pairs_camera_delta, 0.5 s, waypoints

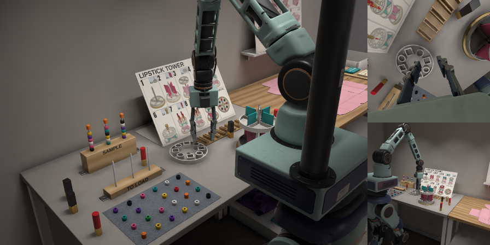R 71 46 1279, 3 91 42, 100 -6 7, 52. Base. Camera 1408, -3 -90 -43

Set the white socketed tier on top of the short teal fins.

position x=-1 y=+15 z=+8 rotation rx=+0.2 ry=-0.3 rz=+0.3 | base forward=+0 left=+0 turn_left=+0.0
